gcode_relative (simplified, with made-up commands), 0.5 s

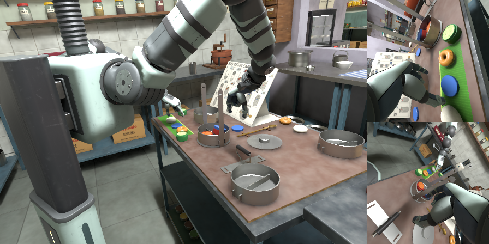R 407 -310 978, 0 0 -100, 37 93 0, 38, tips 12 4 104, 13 73 105, 6 36 62, -8 34 55. L 543 94 860, 27 7 -96, -24 97 0, 48, tips 13 2 104, 13 -80 105, 5 -36 62, -8 -34 56. Base. Camera -303 -647 1268, 72 59 -37, 60 -79 -9

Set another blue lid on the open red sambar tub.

T1 G91 G1 X0.0 Y0.0 Z0.0 A0.0 B0.0 C0.0 S37.8
T2 G91 G1 X2.6 Y4.6 Z-15.8 A-0.1 B0.3 C0.6 S47.9
